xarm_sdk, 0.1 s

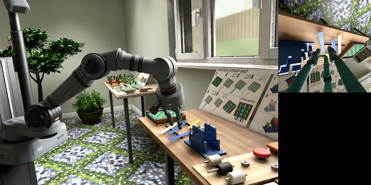R 687 206 87, 5 55 -84, -100 -1 -7, 33. Base. Camera 809 -665 384, -30 94 -17, 95 29 -8
arm.set_servo_cartesian([687.1, 206.1, 86.9, -175.5, 33.0, -86.8])
arm.set_gripper_position(219)
base.move(0.0, 0.0, 0.0)

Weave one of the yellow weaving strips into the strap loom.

arm.set_servo_cartesian([701.0, 243.7, 83.9, -171.4, 35.1, -81.0])
base.move(0.1, 0.0, 0.0)
